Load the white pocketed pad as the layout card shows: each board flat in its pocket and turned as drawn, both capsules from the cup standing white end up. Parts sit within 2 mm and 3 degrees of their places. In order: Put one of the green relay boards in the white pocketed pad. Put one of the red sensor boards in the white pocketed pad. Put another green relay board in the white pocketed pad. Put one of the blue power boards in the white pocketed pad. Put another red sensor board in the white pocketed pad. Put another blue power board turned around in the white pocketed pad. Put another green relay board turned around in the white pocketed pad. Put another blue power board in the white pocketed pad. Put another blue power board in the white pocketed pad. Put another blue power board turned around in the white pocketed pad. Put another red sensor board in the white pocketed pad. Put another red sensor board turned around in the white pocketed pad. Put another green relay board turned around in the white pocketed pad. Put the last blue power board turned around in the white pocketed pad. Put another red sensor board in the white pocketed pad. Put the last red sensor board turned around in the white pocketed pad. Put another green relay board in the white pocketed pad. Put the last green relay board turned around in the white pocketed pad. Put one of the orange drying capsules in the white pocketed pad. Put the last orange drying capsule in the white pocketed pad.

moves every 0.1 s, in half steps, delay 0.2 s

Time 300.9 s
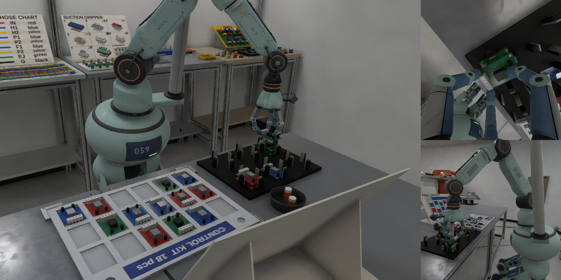C525 R558620533500600500462500408048t500471646i534520647m476514646e494498534

R475494437500436500500
R467496416498416499500
R461498400498404499500
R458498393498398501500
R457498389498396501500
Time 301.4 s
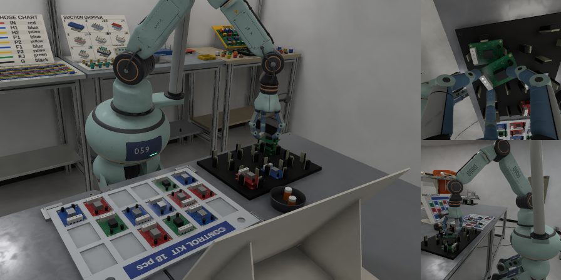C525 R551619514500600500526500403048t500471646i534520647m476514646e488496527

R456500393499398502500
R455500390498396501500
R457500391498396499500
R458500393498398499500
R457500389498394501500
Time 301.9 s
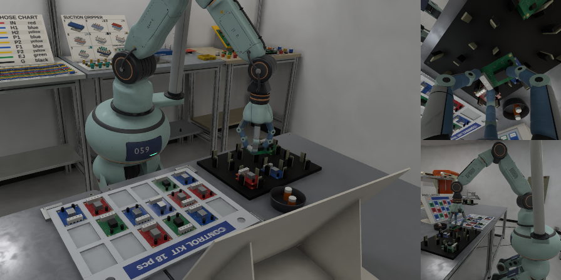C525 R538619484500600501594500467048t500471646i534520647m476514646e482497516

R457500389498394501500
R457500391498396501500
R458500393496398501500
R458500393498402501500t500502500i497498499m502498500
R461504398498410499500
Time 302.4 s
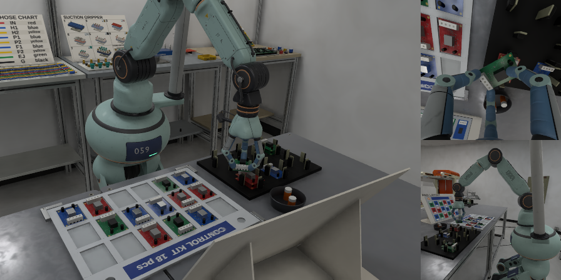C525 R526619455500600501580500560048t500471646i534520647m476514646e479502504

R469518417498436499500
R477532440498462501500
R487546465498482501500
R496554484498494499500
R499544496
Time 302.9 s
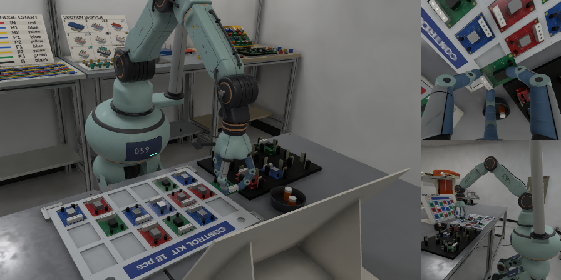C525 R518624435500600501540499592048t500471647i533520646m475513647e478511493

R500526500
hold
hold
hold
R500502500
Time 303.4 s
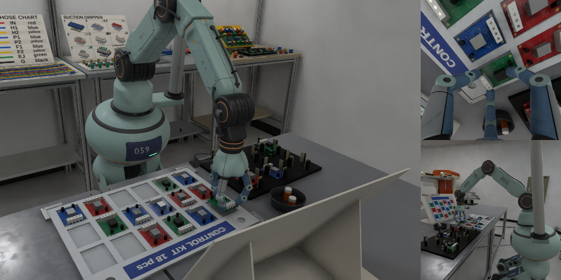C525 R518632434500600500539500592048t500471647i533520646m475513647e479514490

R500504500500498500500
R498510499
R498514499
R500516500
R500512500
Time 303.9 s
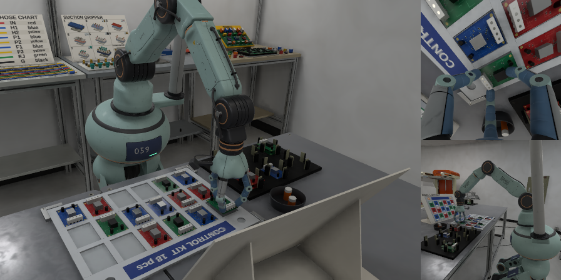C525 R517634434500600500538500593048t500471647i533520646m475513647e480515490

R500508500
hold
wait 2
Rt500501500i499499500m502499500
Rt500501500i499500500m501500500
Rt500498500i502501500m498501500
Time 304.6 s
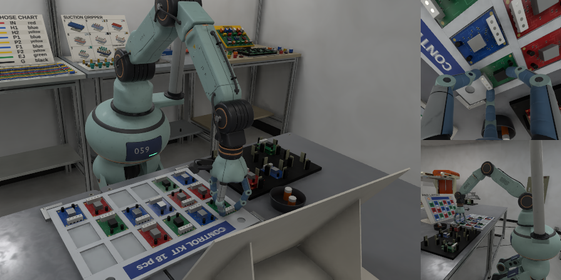C525 R517636434500600500538500593049t500471647i534520647m475514647e480516489

Rt500496500i504502500m496502500
Rt500487500i510505500m487508500
Rt500487500i508505500m487508499
Ri503502500m490507499
Ri497498500
Rm499501500
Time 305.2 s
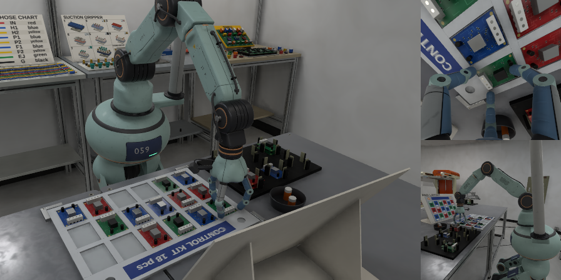C525 R517636434500600500538500593072t500458647i542524647m463521647e480516489

hold
hold
R500494500
R501478502500498500500
R502458507500496500500
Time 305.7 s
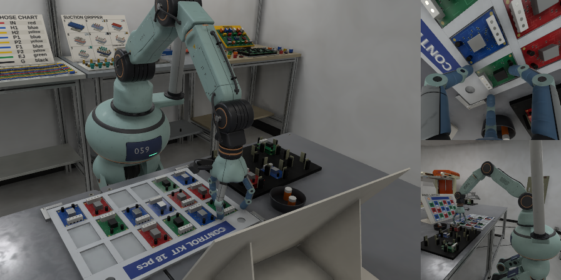C525 R517635434500600500538500593073t500456647i538522647m461523647e480516489

R511442520500488500500
R526434540500476500500
R543444563500462500500
R556464585500452500500
R563484596499446502500
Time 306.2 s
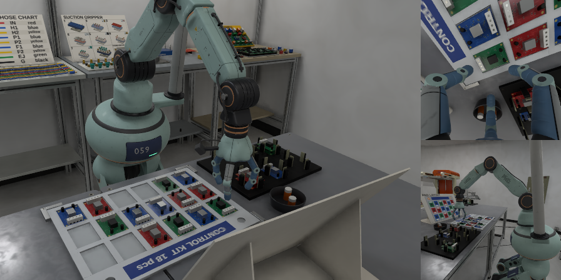C525 R525620445501600500516500599073t500456647i538522647m461522647e479507498

R566494601501444502500
R569498604502444501500
R566500601502444499500
R565502598501446498500
R565502598500450500500
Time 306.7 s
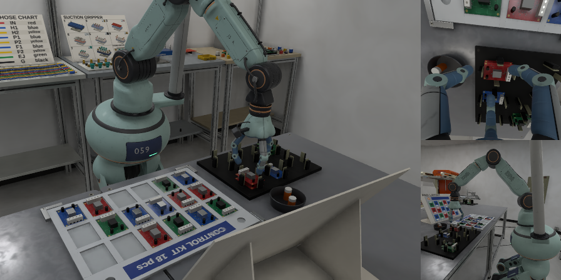C525 R544619473500600500463500593073t500456647i538522647m461522647e486502510

R556502585502462501500
R546504568502474499500
R528506543501486498500
R513504520
R504504507
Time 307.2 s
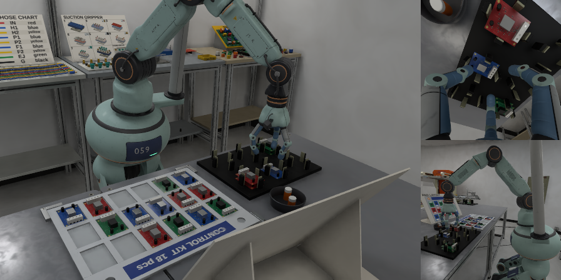C525 R555620490500600499440500580073t500456647i538522647m461522647e492503518

R502502501
hold
hold
hold
R498502499
R498506499
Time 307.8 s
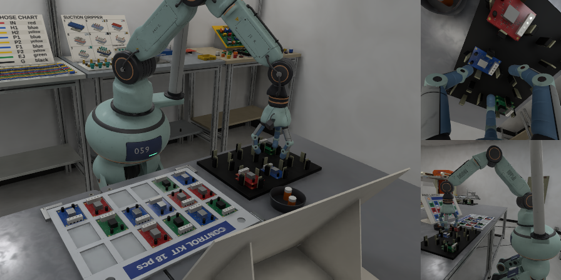C525 R556620491500600500440500580073t500456647i538522647m461522647e493503518

R498514499
R498524499
R498532499
R501538498
R500540500
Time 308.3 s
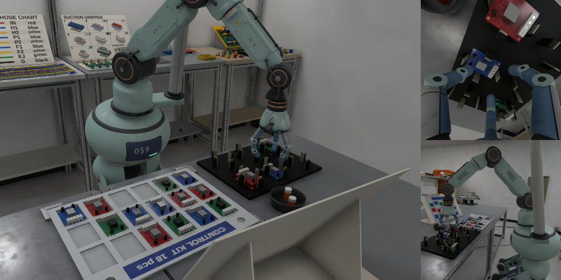C525 R556625491500600500440500580073t500456647i538522647m461522647e494505517

R500536500
R500526500
R500516500
R500508500
hold
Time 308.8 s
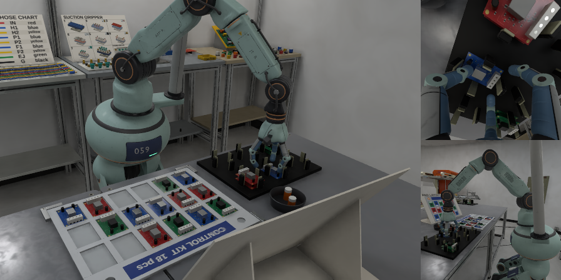C525 R556634491500600500440500580073t500456647i538522647m461522647e498509515

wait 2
Rt500505500i496498500m504497500
hold
Rt500505500i495497500m504497500
Rt500500499i495497500m505498500
Rt500499500i495497500m505498500
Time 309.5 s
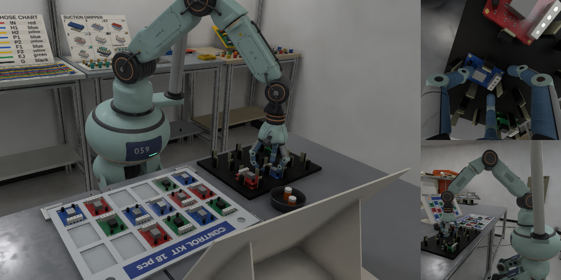C525 R556634491500600500440500580065t500459647i535520647m465520647e498510515

Ri495497500m505498500
Ri495497500m505497500
Ri495497500m505497500
Ri495497500m505497500
Ri495497500m505497500
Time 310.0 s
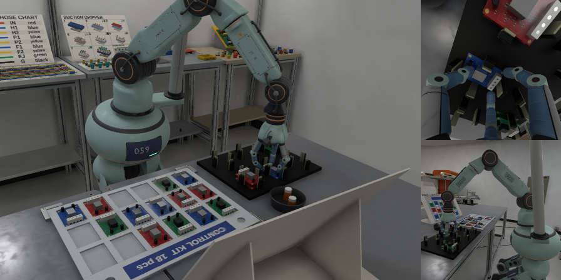C525 R555634491500600500440500580056t500458647i528516647m471517647e498510515

Ri495497500m505497500
Ri498499500m501499500
R502498501t500503499i497499498m503498498
R502496501
R500484500
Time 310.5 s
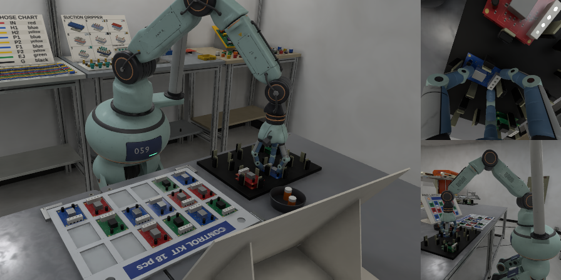C525 R556634491500600500440500580049t500458647i524513647m475514647e498510515

R498462499
R500448500
R500444500
R500456500
R500476500
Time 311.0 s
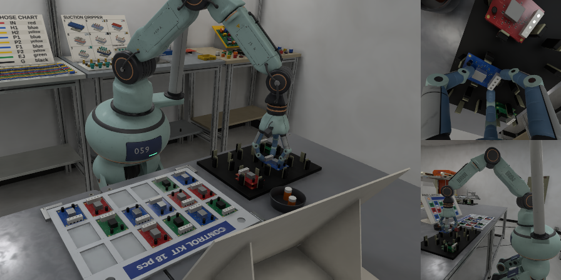C525 R556623491500600500440501580049t500459646i524514646m475514646e494504517

R500492500
hold
hold
R495498495502504501500
R489498487502514501500
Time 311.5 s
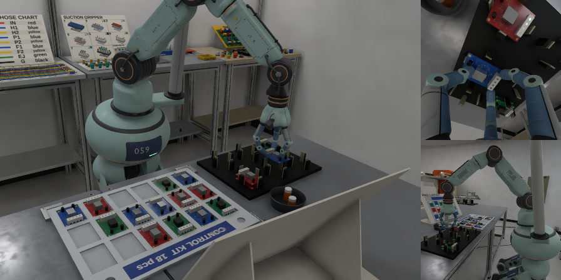C525 R556620491500600500440500580049t500459646i524514646m475514646e492503518

R471496469500534500500
R452494448500554500500
R434494428500570500500
R423498415499580502500
R419498410499584502500
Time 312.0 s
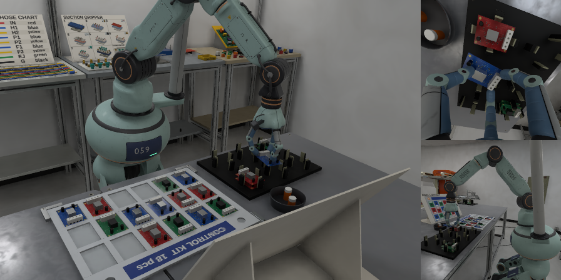C525 R543619478500600500482500598049t500459646i524514646m475514646e487501514

R417500409500586500500
R418500412500584500500
R419500410499582502500
R419500410499584502500
R417500409499586502500
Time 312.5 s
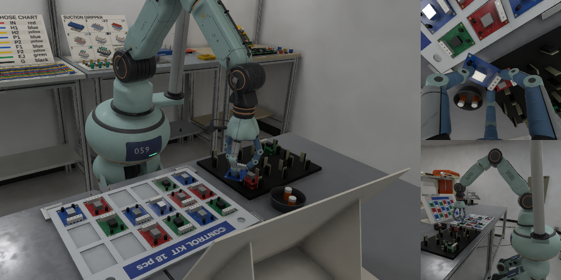C525 R523619456500600500552499585049t500459646i524514646m475514646e477500505

R418500412500582500500i497498500m504499500
R417500409500584500500
R419500408499584502500
R419500410499584502500
R417500409498586501500
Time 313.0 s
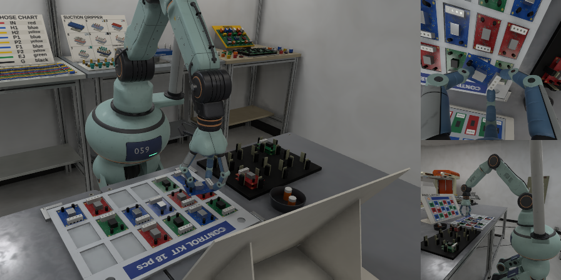C525 R500619431500600501598499521049t500459646i524513647m475515647e469504494

R417500409498586499500
R419500410500582500500
R419500410499582502500
R423504417499572502500
R430510423498562499500
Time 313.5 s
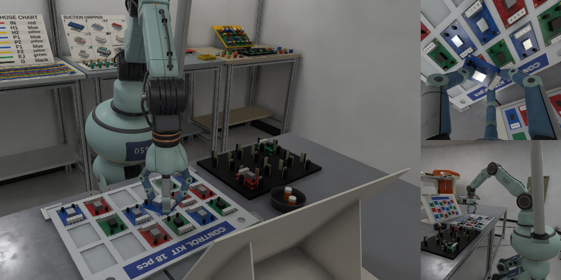C525 R476619406500600501583500444049t500459646i524513647m475515647e459514481

R446528440498540499500
R465544462498520499500
R484552481
R497550495
R502534501499500502500i496499499
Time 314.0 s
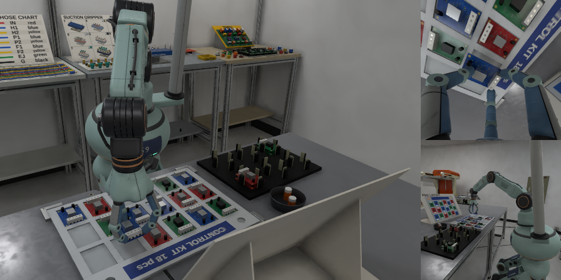C525 R463628393501600500559500420049t500459646i524513647m475515647e454527471

R502516501
R500504500
hold
hold
hold
R502502501
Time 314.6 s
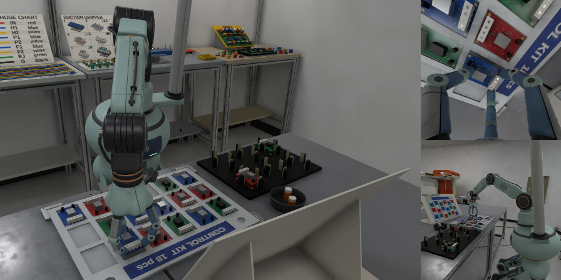C525 R464632393500600500559500420049t500459646i524514647m475515647e454530470

R501504502500502500500
R501510502m503497498
R500514500
R501516498
R501512498
R500508500
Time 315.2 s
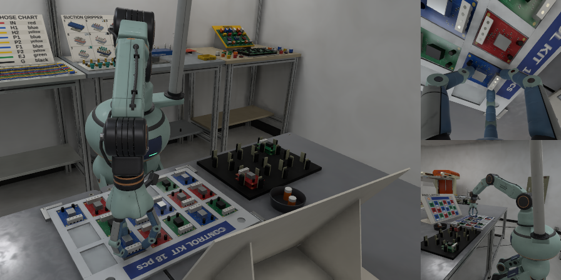C525 R464635393500600500559500419049t500459646i524514647m475514646e454531469

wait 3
Rt500501500i498500499m502499499
Rt500499500i499500500m501500500
Rt500498500i502501500m498501500
Rt500496500i504502500m496502500
Rt500491500i514508500m486508500
Rt500494500i518511500m485509500
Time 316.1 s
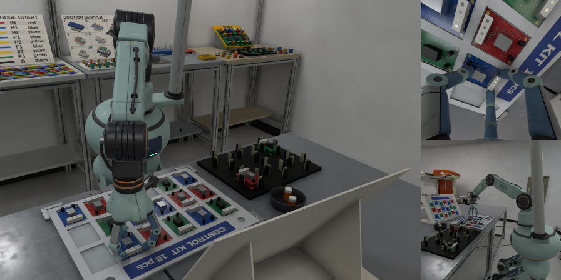C525 R464636393500600500559500419052t500456646i525514647m473515646e454532469

Rt500500501i518511499
Rt500505500i513508499m497502500
R500500500i508505499m501500500
R500494500i499499500
R501478502i494497501
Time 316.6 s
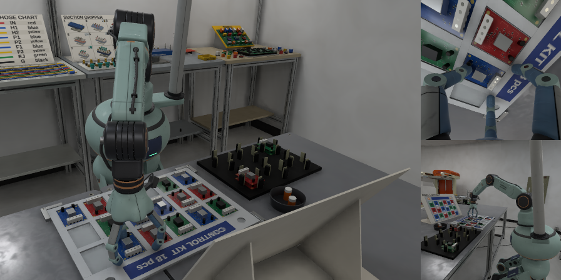C525 R464636393500600500559500419079t500455647i545526646m461523646e454532469

R505456505i493496501
R514442516500492500500
R530436535500484500500
R548444559500476500500
R564462577500468500500
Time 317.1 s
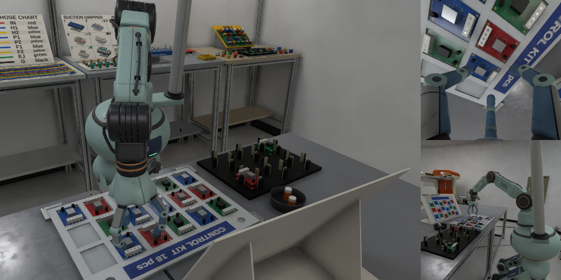C525 R467624397500600500563500423073t500456646i539523647m461523647e456522474

R574482588502464501500
R577496591502464501500
R580500594502464501500
R580500596502464501500
R578500594502464499500
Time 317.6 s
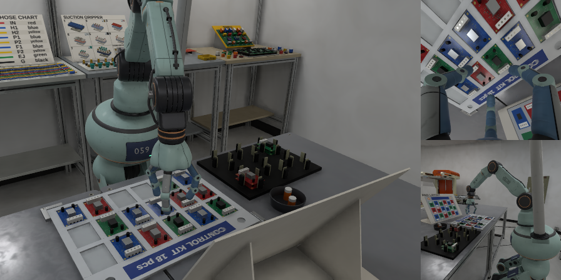C525 R490619423500600499587500450073t500456646i538522647m461523647e464507489

R578500594502464499500
R579500592500464500500
R579500592500464500500
R578500594502464501500
R578500594502464499500
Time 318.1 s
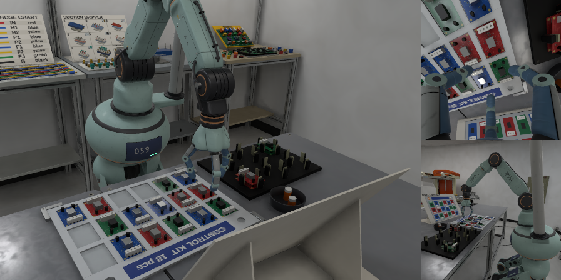C525 R510619446500600499598500479073t500456646i538522647m461523647e472500501

R577500591502466499500
R574502588502468499500
R563504575500476500500
R547504556500486500500
R529504533502494499500
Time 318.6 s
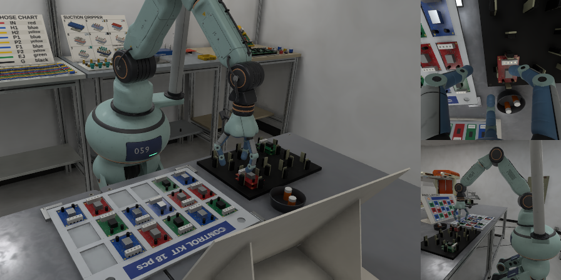C525 R530619469499600499600501510073t500456646i538522647m461523647e480498511

R513504514
R505504505
hold
R500500500
hold
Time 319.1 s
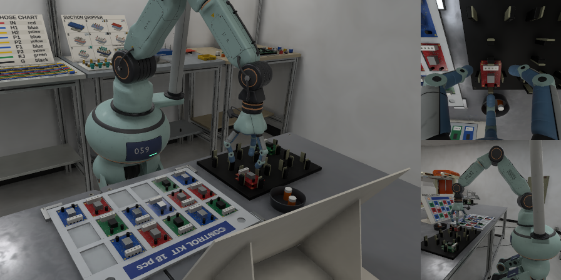C525 R534620474500600500599500512073t500456646i538522647m461523647e482499512

hold
R500502500500498500500
R499506502
R499516502
R500524500
R500530500
R500534500
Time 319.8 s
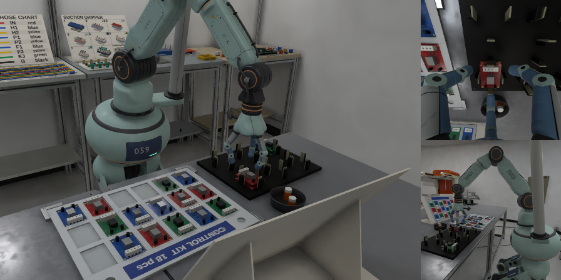C525 R534623474500600500599500513073t500456646i538522647m461523647e483500511

R500530500
R500518500
R498510499
hold
hold
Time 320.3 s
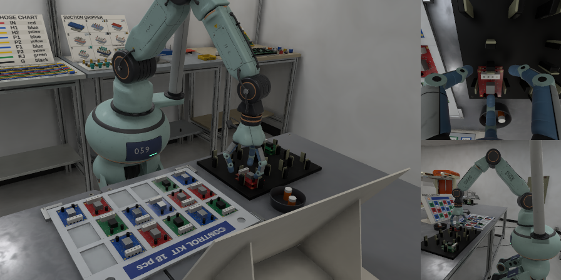C525 R534630474500600500599500513073t500456646i538522647m461523647e486503509

hold
Rt500505500i496497500m504497500
hold
Rt500505500i496497500m504497500
Rt500505500i495498500m504498500
Rt500505500i495498500m500501500
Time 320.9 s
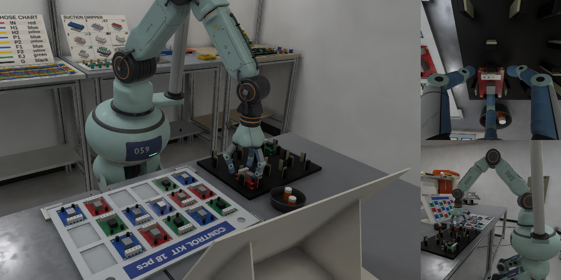C525 R534630474500600500599500513064t500461646i534520647m465520647e486503509

Rt500505500i495498500m500501500
Rt500505500i496497500
Rt500505500i496497500
Rt500505500i496497500
Rt500505500i495497500
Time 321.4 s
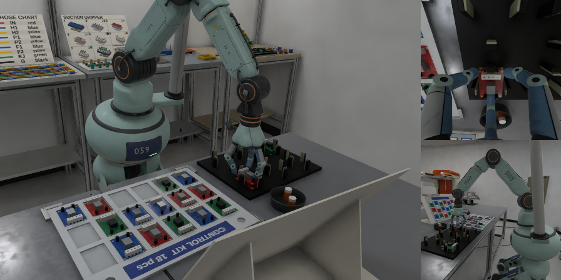C525 R534630474500600500599500513054t500469646i528516647m464521647e486503509

Rt500505500i495497500
Rt500502500i495497500
Ri497498498m504497499
R500498500t500501499i498498498
R500484500t500502499
R500464500m503499500
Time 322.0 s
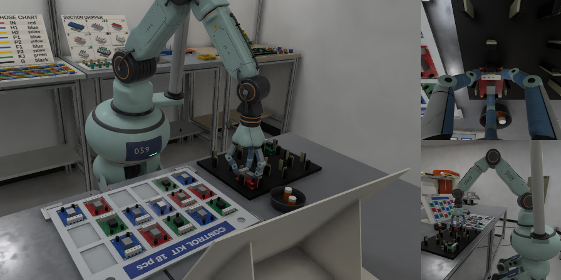C525 R534630474500600500599500513049t500472647i525514646m465520646e485503509

R499456502
R500460500
R500474500
R500490500
hold
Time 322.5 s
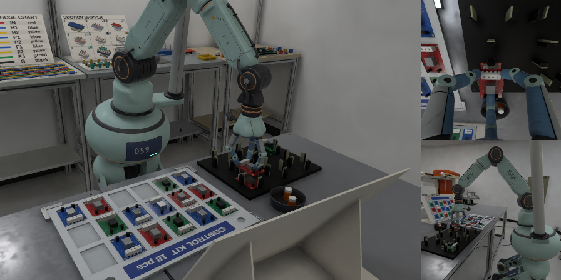C525 R534620474500600500599500513049t500472647i525514646m465520647e482498512

hold
R497498495
R489498489
R469496471
R449494451
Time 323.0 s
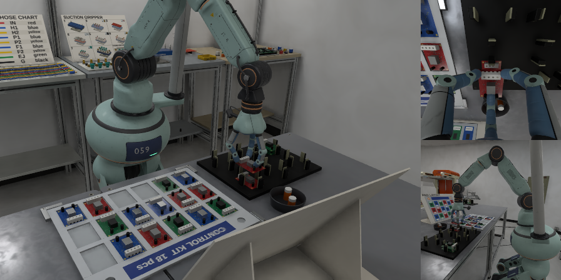C525 R533620473500600500599500513049t500472647i525514646m465520647e481498512

R431494432
R420498420
R415500417
R413500416
R411498414498500501500
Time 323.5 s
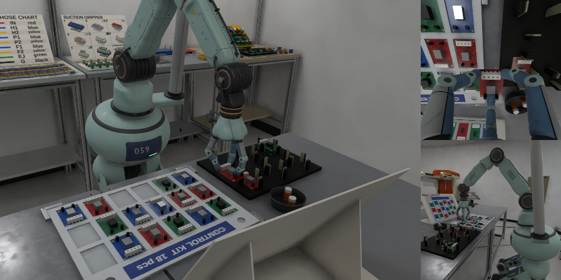C525 R511619453500600501599499513049t500472647i525514646m465521647e473498505

R409500413
R413500416
R415500417
R415500417
R411500414
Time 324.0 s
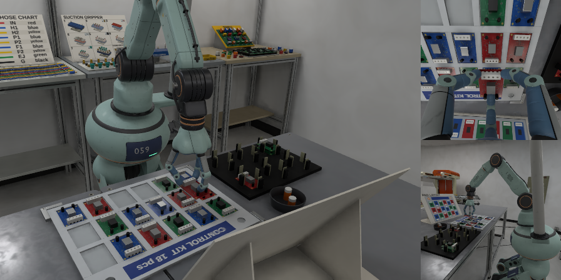C525 R487619430500600501599500513049t500472647i525514646m465521647e464501495

R409500413
R413500416498502501500
R413500416
R411500414i498499500m502498499
R415502417
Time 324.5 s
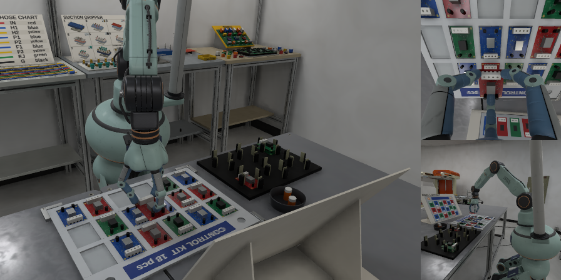C525 R462619406500600500599500512049t500472647i525514646m465520647e454510483

R423506425
R439522440
R459538460
R479552478
R492554492
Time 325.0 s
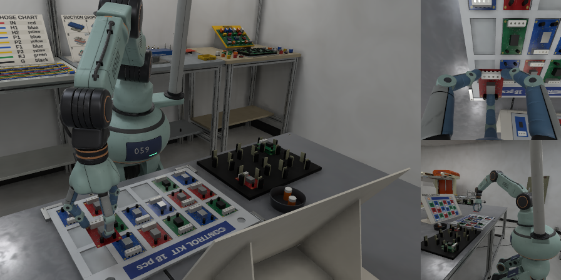C525 R445624391500600501599500512049t500472646i526514647m465520646e445525471

R499540498
R500518500
R500508500
hold
hold
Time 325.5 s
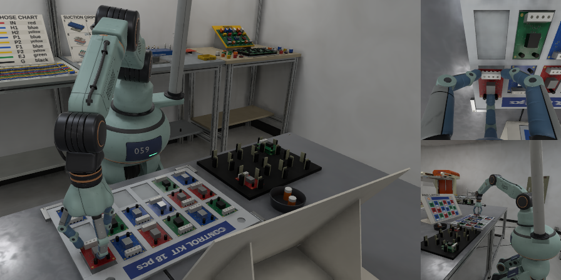C525 R444632390500600500599500512049t500472646i526514647m465520646e445530468

hold
R499500502i497498499m502500500
R499504502500498500500
R499508502500496500500
R501514502
R502514501
R500512500
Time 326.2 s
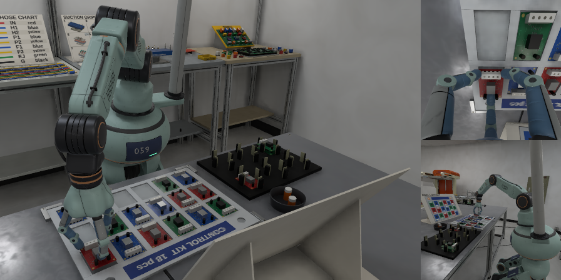C525 R444634390500600500599500514049t500472646i525514647m465520646e445531468

R498508499
hold
hold
hold
Rt500501500i499499500m501500500
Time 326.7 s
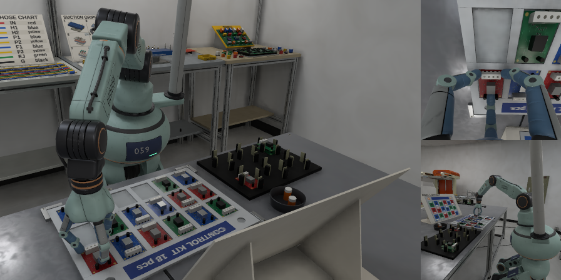C525 R444636390500600500599500514049t500472647i526515647m465521646e445532467

Rt500501500i499500500m501500500
Rt500498500i502501500m498501500
Rt500495500i504502500m496502500
Rt500485500i512507500m490505500
Rt500485500i512507500m492504500
Rt500490500m497501500
Ri503502500m503498500
R500498500m504498500
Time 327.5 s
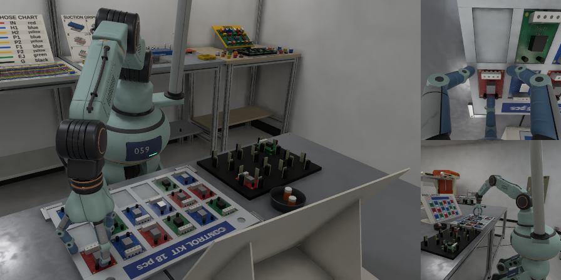C525 R444636390500600500599500514075t500456647i538522647m457524646e445532467

R500494500
R501480502500498500500m502499500
R505458505500496500500
R517440515500488500500
R535436532500472500500
